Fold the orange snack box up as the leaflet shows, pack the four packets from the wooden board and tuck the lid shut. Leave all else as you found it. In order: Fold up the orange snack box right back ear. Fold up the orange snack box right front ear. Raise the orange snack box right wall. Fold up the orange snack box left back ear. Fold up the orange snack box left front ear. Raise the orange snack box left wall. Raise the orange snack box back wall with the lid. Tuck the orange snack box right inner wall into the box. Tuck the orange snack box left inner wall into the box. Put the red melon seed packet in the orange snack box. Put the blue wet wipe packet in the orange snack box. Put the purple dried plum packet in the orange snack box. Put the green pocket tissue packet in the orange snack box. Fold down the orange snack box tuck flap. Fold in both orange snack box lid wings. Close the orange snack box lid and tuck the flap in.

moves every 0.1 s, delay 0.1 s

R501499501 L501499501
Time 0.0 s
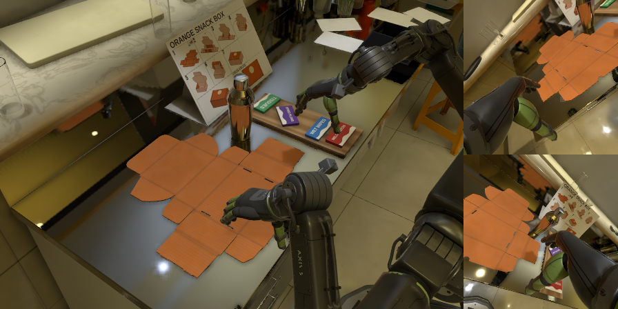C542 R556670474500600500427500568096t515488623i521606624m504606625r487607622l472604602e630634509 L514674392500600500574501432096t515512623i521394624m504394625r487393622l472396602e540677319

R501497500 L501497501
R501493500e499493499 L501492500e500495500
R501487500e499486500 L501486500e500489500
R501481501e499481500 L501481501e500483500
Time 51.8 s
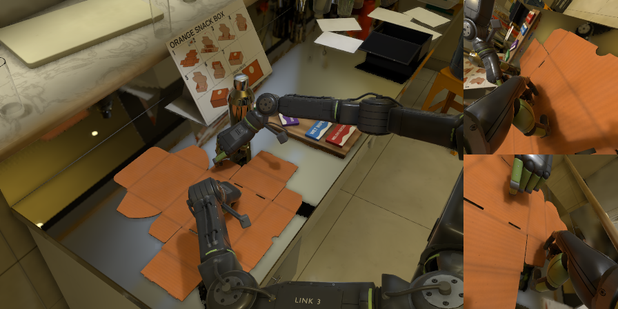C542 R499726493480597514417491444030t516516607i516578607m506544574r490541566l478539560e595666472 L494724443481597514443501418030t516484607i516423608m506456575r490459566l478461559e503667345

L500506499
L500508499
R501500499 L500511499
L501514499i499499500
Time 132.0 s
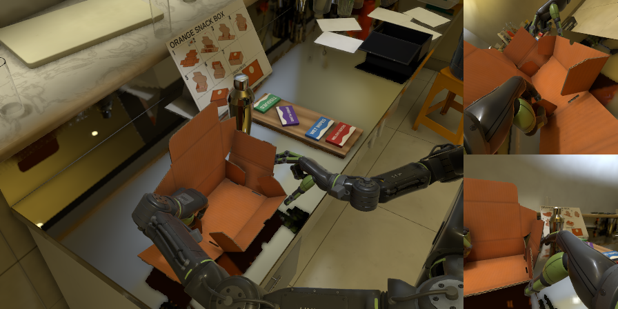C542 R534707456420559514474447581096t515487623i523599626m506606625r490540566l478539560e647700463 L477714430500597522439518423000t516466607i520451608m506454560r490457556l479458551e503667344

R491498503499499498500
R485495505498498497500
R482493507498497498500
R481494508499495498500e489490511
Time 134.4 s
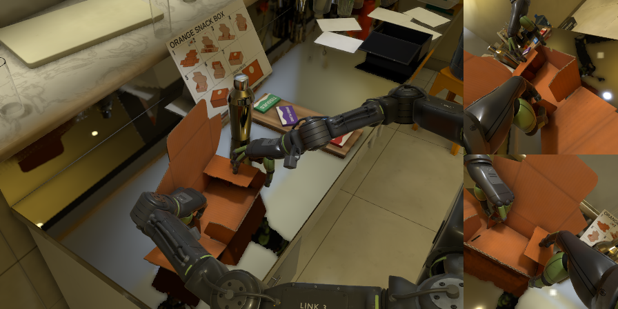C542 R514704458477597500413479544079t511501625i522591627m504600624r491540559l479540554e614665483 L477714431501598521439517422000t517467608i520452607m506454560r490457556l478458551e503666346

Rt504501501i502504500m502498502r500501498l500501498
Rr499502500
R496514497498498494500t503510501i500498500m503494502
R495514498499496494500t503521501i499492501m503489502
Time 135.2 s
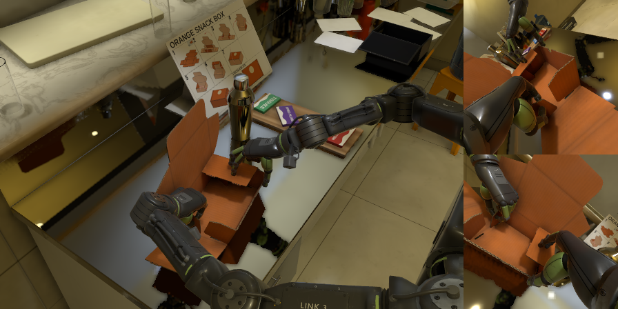C542 R513704458479598501409480537075t515502626i523588627m503596624r490542557l478541552e613664483 L477714430501598521439517422000t517467608i520452607m506454560r490457556l478458551e503666347

R493516500498494495500
R493517500498494494500
R494517501499493494500t501531496m502488500
R494519502499493496500t500524498i500497500m502493501
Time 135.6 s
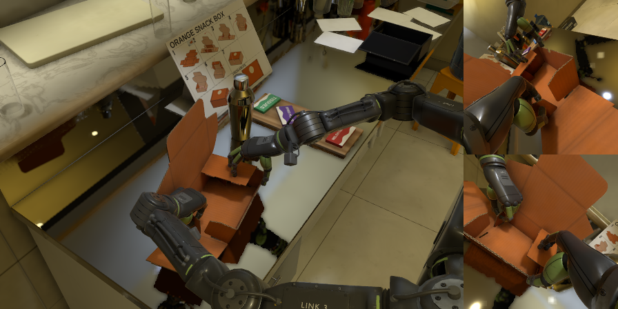C542 R512703458481598499406482530064t516506626i523581626m504588624r490543557l478542551e613663483 L476714430501598521440517422000t517467608i520452607m506454560r490457556l478458551e503666347

R494520502499493497500t500524496i500494499m501490500r500500501
R495520502500494497500t499526496i500494499
R495520501500496497500t497522497i501498499m501495500r500500499
Rt496517499i501502500m501499501
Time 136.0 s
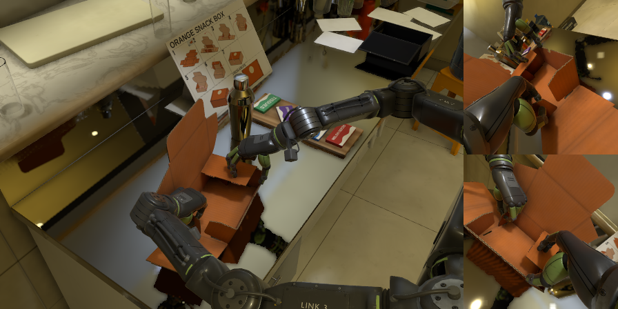C542 R511703458483599498404484522058t520506625i522577626m505581623r490543557l478542551e613661484 L477714430501598521440517422000t517467608i520452607m506454560r490457556l478458551e503666347

Rt495513499i501504500m501502502r500501499
R498520500500499498500t495510500i501506500m501504502
Rt495508500i501507500m501505502
Rt495506500i500505500m501506502r500499501l501499501
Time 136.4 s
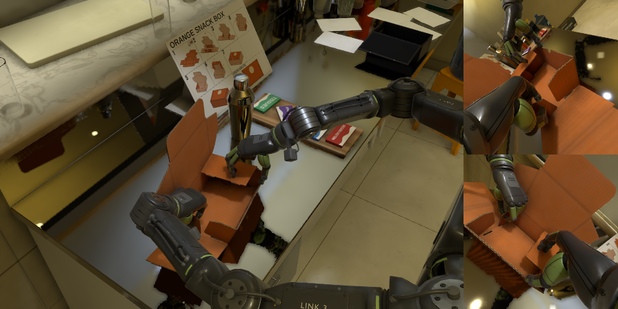C542 R511703458483599498404484521061t520505624i523581625m505581623r490543556l478542551e612661484 L477714430501598521440517422000t517467608i520452607m506454560r490457556l478458551e503666347

R498519501r500499502
R498517500499503496500t495505500i500502500l501499502
R498514500499507495500t495504500m501505503r500500504l501499505
R498510500499508495500t496503500i500501500r500497505l500499504
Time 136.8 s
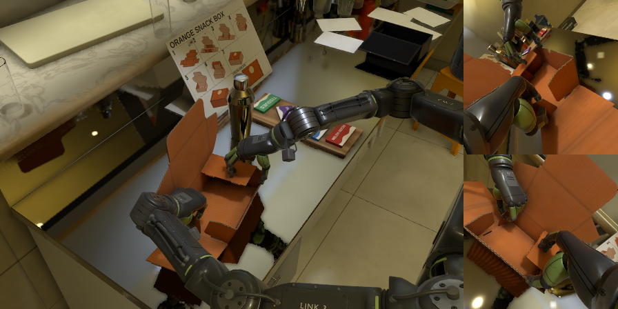C542 R511704458485599498404486524064t518504624i523585625m505582622r490542558l479541553e612661483 L477714430501598521439517422000t517467608i520452607m506454560r490457556l478458551e503666347

R499508500498508495500t498501500i500504500m501507503r500498507
R499508501498506496500t499502500m500509503l500500502e496498499
R499509501498504496500t499498500i500505500m500513503r500500502
R499509502499503496500t500497500m500515503r500500501l500500502
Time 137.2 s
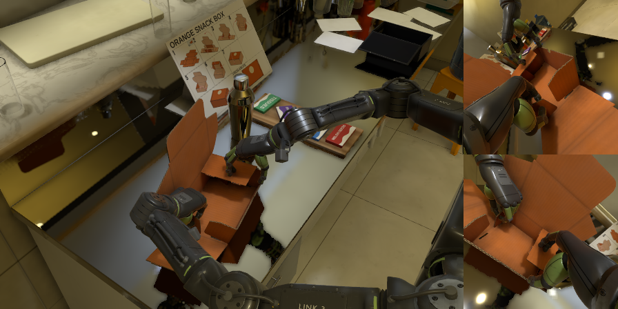C542 R510703457487599498406489534065t515505624i523588625m507583623r490540565l479540557e609660483 L476714430501598521439518422000t517467608i520452607m506454560r490457556l478458551e503666346

Rt500496500i500503500m500517503
R499510503499502497500t500496500i500504500m500518502
R499510503498503497500t500496500i500504500m499517502l500500501
R499511503498503497500t500495500i500505500m499517501
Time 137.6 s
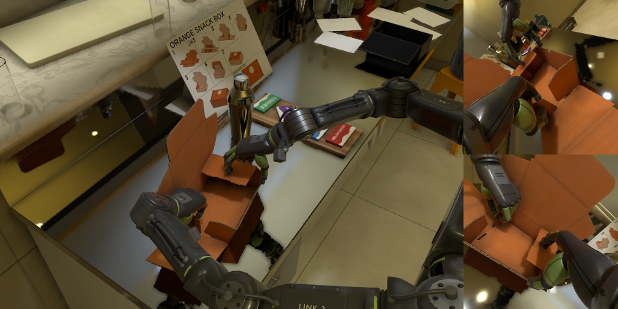C542 R510703458488599498407490536078t515501624i523593625m507595625r490540566l478540559e608659482 L476714430501598521439517422000t517467608i520452607m506454560r490457556l478458551e503666346

R499510502499503496500t500495500i500505500m499514500
R499510502t500496500i500505500m499511499
R498510503498502496500t500495500i500505500m498509499l501499500
R498509503498502497500m498504500
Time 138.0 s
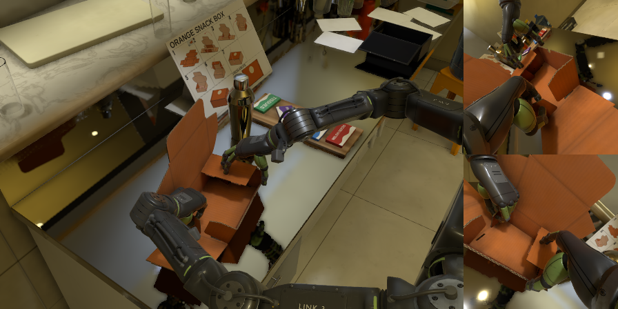C542 R510703458489599498408491539095t515495624i524600625m507610625r490540566l478540559e608660482 L477714430501598521439518422000t517467608i520452607m506454560r490457556l478458551e503666346

R499508502499502497500t500495499i500504499m498503500
R499508502499502497500m498500501
Rm498498501
R499508503499502497500i500501500m498496501
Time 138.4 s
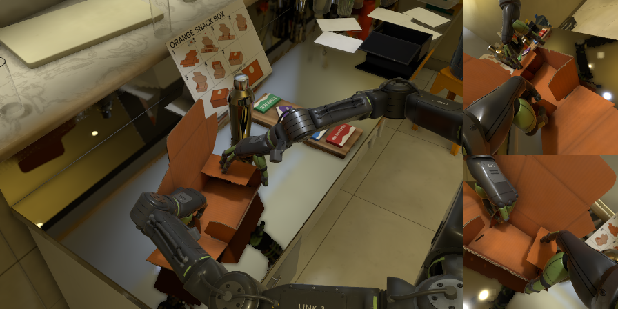C542 R510703458489599498409491541096t515489623i524604624m507614624r490540566l479539559e607660482 L476714430501598521439518422000t517467608i520452607m506454560r490457556l478458551e503666346

Rm498494501
Rm498493502
Rm497491502
Rm497489502
R501510503500501500500m497488502
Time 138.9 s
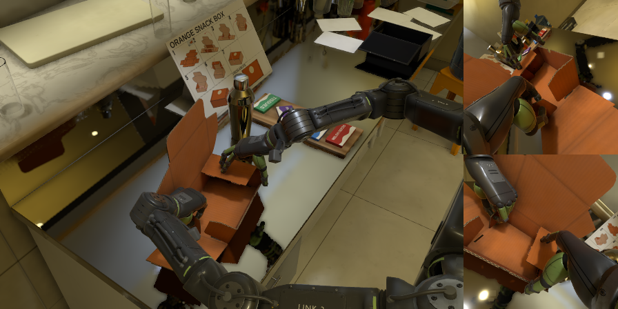C542 R510703458489599498409491541096t515489623i524605625m507613624r490540566l479539559e607660482 L476714430501598521439518422000t517467608i520452607m506454560r490457556l478458551e503666346

R501512503502501503500m497487502
R501513502503501504500m497486503
R501513502502502504500m498486503
R502513502502502504500m498486503
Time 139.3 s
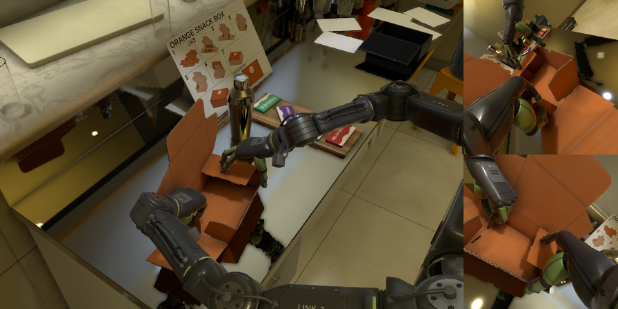C542 R509705458482598502410483540096t515489623i524605625m506610624r490540566l479539559e609662482 L476714430501598521439518422000t517467608i520452607m506454560r490457556l478458551e503666346

R501514503502501503500t500503501i500498501m498483502
R500512503501501501500t501504502m498482502
R499511503500501499500t500506502i500496501m499487501
Rt500506502m500492501
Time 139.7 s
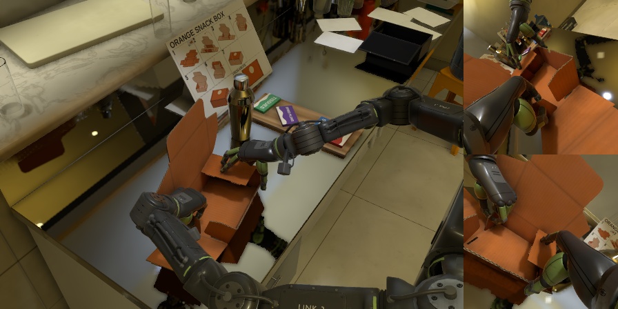C542 R509706459474596506412474539096t515487623i524603625m506607625r490540566l479539559e612665482 L476714430501598521439517422000t517467608i520452607m506454560r490457556l478458551e503666346

R498511503499502498500t500502501i500496500
R497510504500502499500i500497500m500493501
R496510504i500496500
R496510504i500496500m499493501
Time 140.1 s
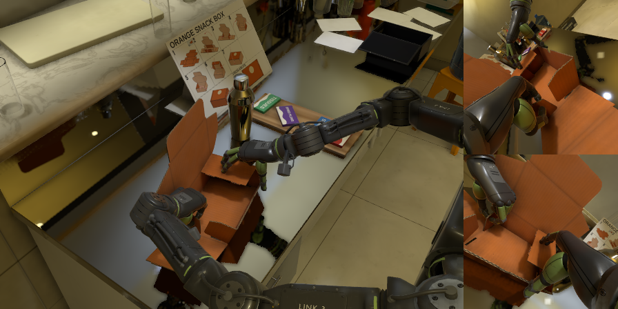C542 R509706459473596507413472540096t515484622i524599626m507605625r490540566l479539559e612666482 L476714430501598521439517422000t517467608i520452607m506454560r490457556l478458551e503666346

R496510504500501499500i500496500m499493501
R496510504i500496500m499493501
R496510504500501499500i500495500m500493501
R496510504500501499500m500493501
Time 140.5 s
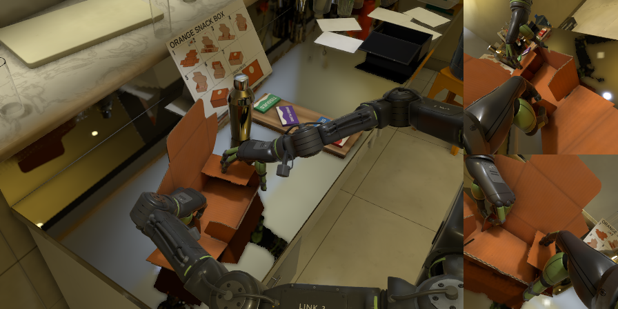C542 R508706459472596508413471539096t515480620i524595625m507601624r490540566l479539559e611666481 L476714430501598521439517422000t517467608i520452607m506454560r490457556l478458551e503666346

R496510504500501499500m500493501
R496511504500501499500
Rt500514505i500497500m499496501
Rt500518506i500496500m499495501r500501498l500501499
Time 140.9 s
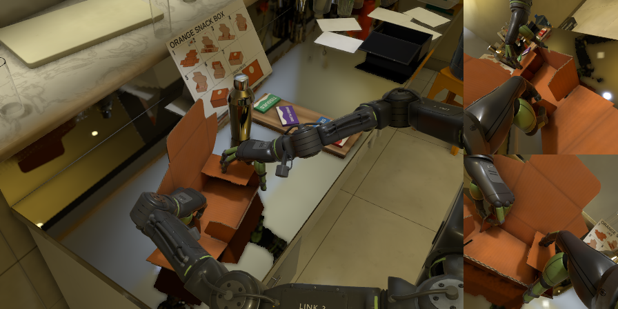C542 R507706460471595509413470539096t515478619i524592625m507599624r490540566l479539559e611666481 L476714430501598521439517422000t517467608i520452607m506454560r490457556l478458551e503666346

Rl500501498
hold
R497510502r500500498
R496509501498504498500
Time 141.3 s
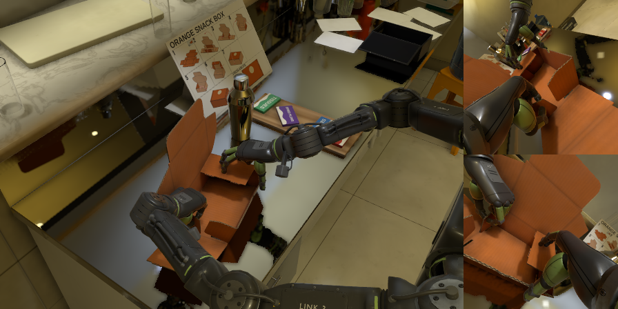C542 R507706460471595509413469539096t514481620i524591625m507600625r490541564l479540558e611666481 L476714430501598521439517422000t517467608i520452607m506454560r490457556l478458551e503666346

R495509499497508496500
R494509498497510495500
R494508498497510495500
R494508498497510495500
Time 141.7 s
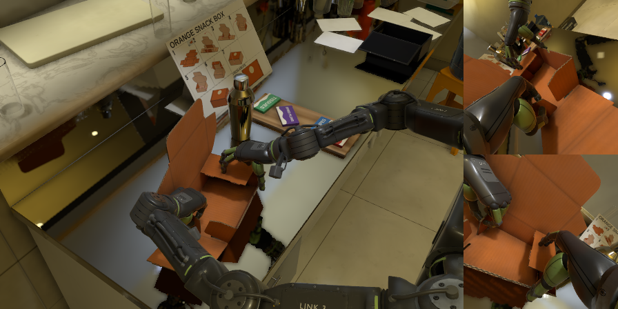C542 R507706459474596509417473548096t508481620i524591625m508601624r490540563l479540557e608667479 L476714430501598521440517422000t517467608i520452607m506454560r490457556l478458551e503666346

R494508498497510495500e484499492
R493509499497507495500t507512505i500502501m498495501r500500501
R492509501497504496500t508509504i500506501m498500501r500500502l500500501
R492509502497503496500t509508504i500514499m499504501l500500502
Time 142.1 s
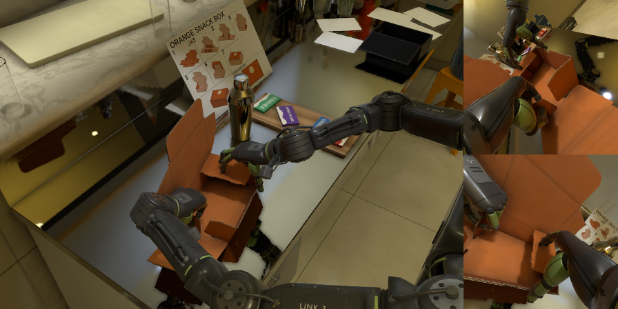C542 R505705458478597510421476556096t506480619i524591626m507602624r490540563l479540557e603666477 L476714430501598521440517422000t517467608i520452607m506454560r490457556l478458551e503666346

R491509502497503496500i500511499m499505501r500500502
R492509502497503497500t510509504i500507499m499504501
R493508502497503497500t510510504i500504499l500499501
R492508502t511512505i500502500m500502502
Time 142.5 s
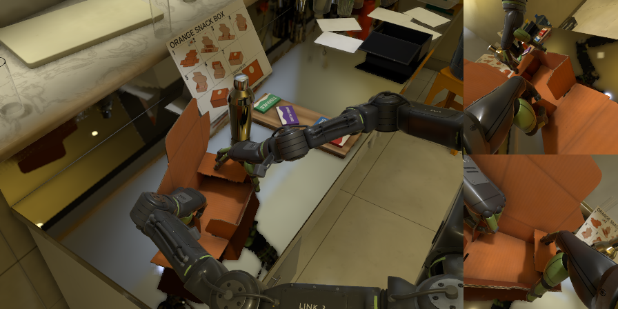C542 R503705458480598509422479558096t509481620i524605625m506608624r490540566l479540559e600666476 L476714431501598521440518422000t517467608i520451607m506454560r490457556l478458551e503666346

R491508502497502497500t512513505
Rt513514505m499497502
R495508501t514515506
R496508501498502498500t515516506m499494502
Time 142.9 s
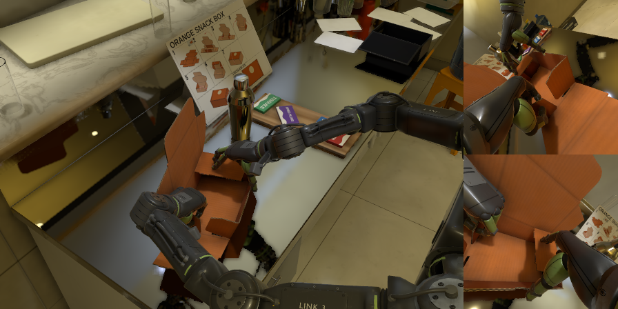C542 R502705459481598508422480559096t510482620i524604625m507611625r490540566l479539560e599666475 L476714431501598521440518422000t518467608i519451607m506454560r490457556l478458551e503666346

Rt516517506
Rt516519506m499493502
R496508501498503499500t516520506m498492502
R497507502496505504500t517521506m498491502
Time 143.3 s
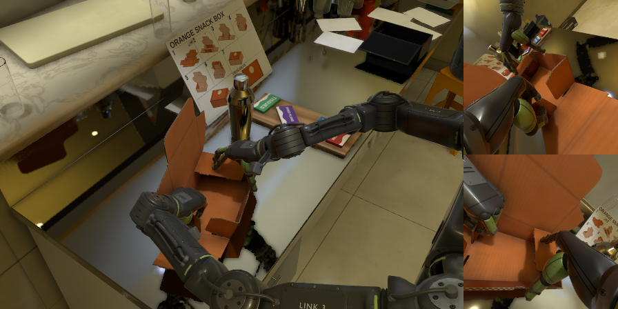C542 R502705459482598507421481559096t512482621i524604625m507611625r490540566l479539560e599665476 L476714431501598521440518422000t518467608i519451607m506454560r490457556l478458551e503666346

R499505503494508508500t517522506m498490502
R501504504494510510500t517523506m497489502
R503503504496509510500t507511502
R504502504497509510500t503506501
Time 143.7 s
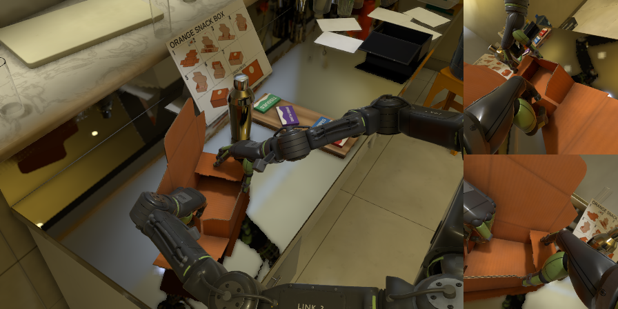C542 R503705460468595504431474567090t526499626i524604625m506604626r490540566l479539560e604670477 L476714431501598521440518422000t518467608i519451607m506454560r490457556l478458551e503666346

R504501505497509510500t500502501
R503501505497508509500t499499500m499498500
R503501504497508509500t498498499m499500500
R502501504498507507500t494498500m500501500
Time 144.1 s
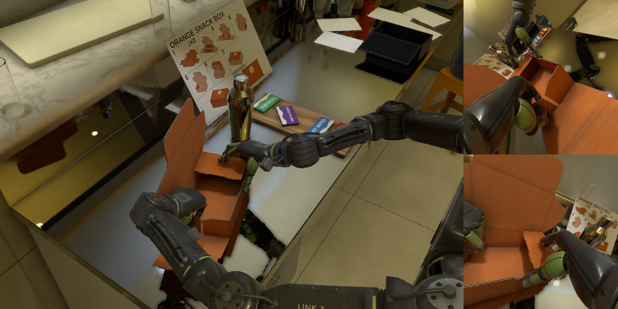C542 R504704461456590504441468574092t525496626i524604625m505601626r490540566l479539560e608674477 L476714431501598521440518422000t518467608i519451607m506454559r490457556l478458551e503666346

R501502503499505505500t496497500m500502500
R500502503499504505500t494498500
R500502503498504504500t494500499m500502499
R499501503499504504500t495501500e502502500
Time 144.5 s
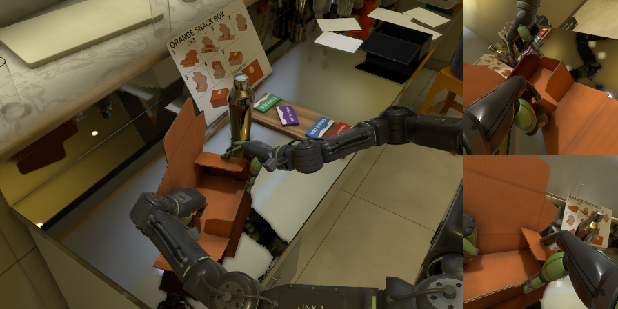C542 R505704462448585506450464579096t519489624i524604625m506604626r490540566l479539560e610677476 L476714431501598522440518422000t518467608i519451607m506454559r490457556l478458551e503666346

R499501502499504504500t496501500m500502499
R499501502499504503500
R498502502500504501500t499503501
R497502502500503501500
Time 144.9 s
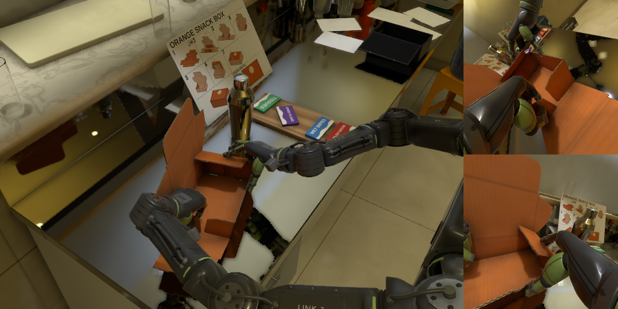C542 R506704462444583508456463582096t513486622i524604625m506606625r490540566l479539560e611678475 L476714431501598522440518422000t518467608i519451607m506454559r490457556l478458551e503666346

R497501502500503501500t501504501
R497501502500504501500t502505501
R497501501500504501500t503505502
R497501501t504506502
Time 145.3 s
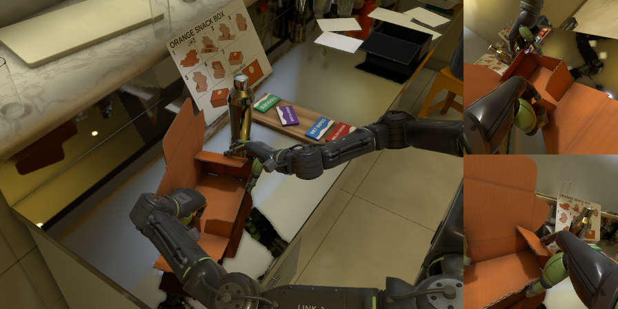C542 R506704463444582510461462584096t512486622i524604625m506606625r490540566l479539560e610679474 L476714431501598522440518422000t518467608i519451607m506454559r490457556l478458551e503666346

hold
hold
Rt504505501
hold
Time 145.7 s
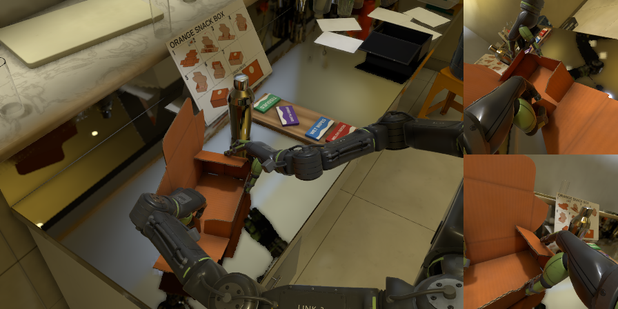C542 R506704463444582511462462584096t514488623i524604625m506606625r490540566l479539560e609680474 L476714430501598522440518422000t518467608i519451607m506454559r490457556l478458551e503667345

hold
hold
Rt503502500
Rt502502500
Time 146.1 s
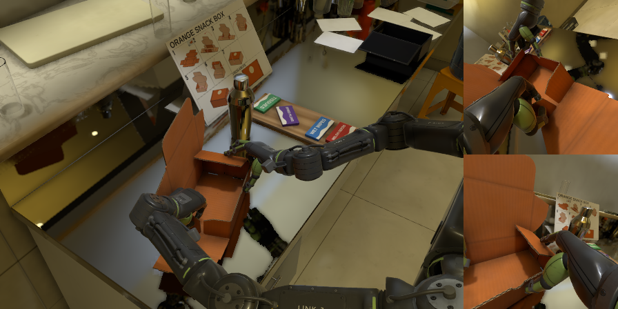C542 R506704463444582511462462584096t516490623i524604625m506606625r490540566l479539560e609680474 L476714430502598522440518422000t518467608i519451607m506454559r490457556l478458551e503667345

hold
Rt503502500m501500500
Rt502503501
hold
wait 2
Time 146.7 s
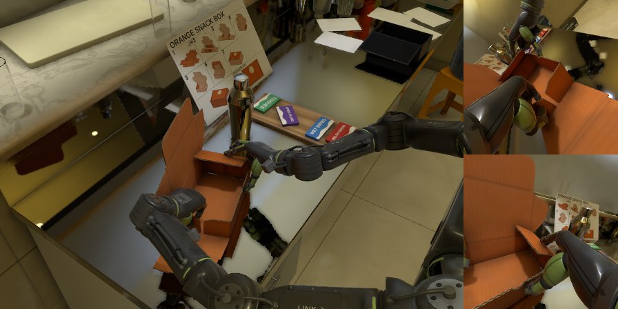C542 R506704463444582511462462584096t516489623i524604625m507607625r490540566l479539560e609680474 L476714430502598522440518422000t518467608i519451607m506454559r490457556l478458551e503667345

hold
hold
Rt502503501
hold
hold
Rt502503500
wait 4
Rm499499501
Ri500502499
hold
hold
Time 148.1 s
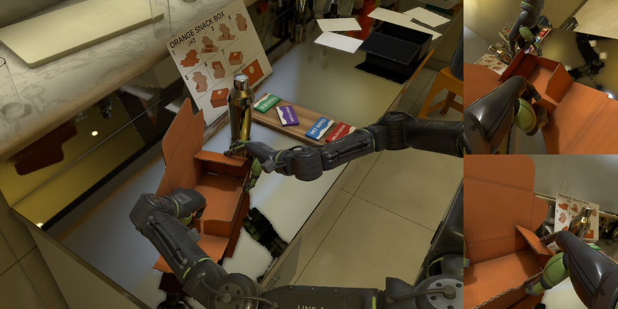C542 R506704463443582511462462584096t515490622i524604625m506607625r490540566l479539560e609680474 L476714430502598522440518422000t518467608i519451607m506454559r490457556l478458551e503667345

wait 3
R495501503500496500500i500504499m500499500
R492502504500491500500
R491502505499490500500
R491502504499490500500i501500500m501499500
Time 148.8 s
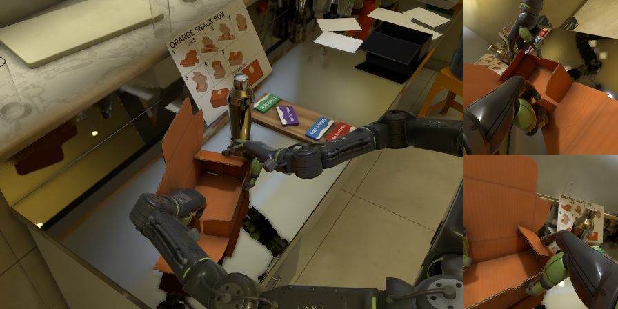C542 R504704463443582508456462581096t516489622i524606624m506607625r490540566l479539560e611679475 L476714431501598522440518422000t518467608i519451607m506454559r490457556l478458551e503667345

R491501502500489499500t501502501i500499500
R492501499500489497500r499500501
R492502499501490495500t501503501m501498500e498487506
R492503498502491494500t501504501e496486506
